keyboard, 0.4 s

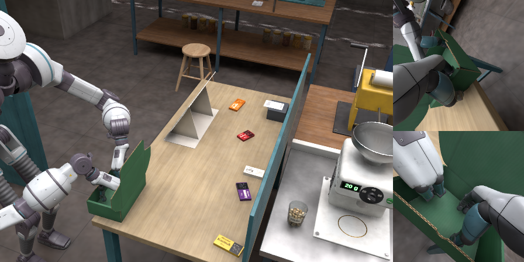R -337 1332 1249, 0 100 1, 99 0 -10, 74, tips 19 11 153, 30 105 155, 6 105 154. L -286 1325 1389, 46 89 -3, 32 -14 94, 13, tips 22 -46 151, 30 -81 154, 6 -78 153. Base. Camera 2135, 2 60 80, 100 -3 0

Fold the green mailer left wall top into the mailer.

L> r2 w1 k13 j4 x13 thumb -1 3 2 index -1 -3 1 middle 0 1 1
